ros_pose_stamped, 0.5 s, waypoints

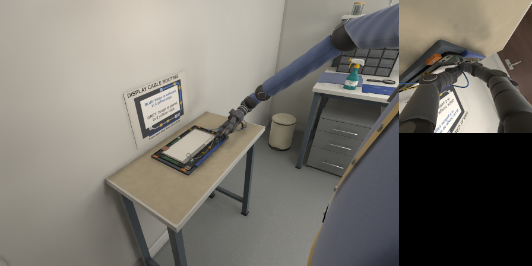R 766 -408 871, 11 90 -42, -82 32 48, 42, tips 0 -17 180, 15 -3 170, -15 97 175. Base. Camera 164 330 1468, 61 -59 -52, -72 -70 -5
pose: {position: {x: 0.7664, y: -0.4080, z: 0.8714}, orientation: {x: -0.366, y: 0.759, z: 0.454, w: 0.289}}
gripper: {position: 0.0418}
thumb: {thumb_x: 0.0000, thumb_y: -0.0174, thumb_z: 0.1797}
index: {index_x: 0.0152, index_y: -0.0030, index_z: 0.1700}
middle: {middle_x: -0.0152, middle_y: 0.0967, middle_z: 0.1753}
base: {forward: 0.0000, left: 0.0000, turn_left: 0.000}

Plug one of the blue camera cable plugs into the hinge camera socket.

pose: {position: {x: 0.7668, y: -0.4061, z: 0.8699}, orientation: {x: -0.366, y: 0.759, z: 0.454, w: 0.289}}
gripper: {position: 0.0264}
thumb: {thumb_x: 0.0000, thumb_y: -0.0087, thumb_z: 0.1767}
index: {index_x: 0.0152, index_y: -0.0082, index_z: 0.1684}
middle: {middle_x: -0.0152, middle_y: 0.0965, middle_z: 0.1752}
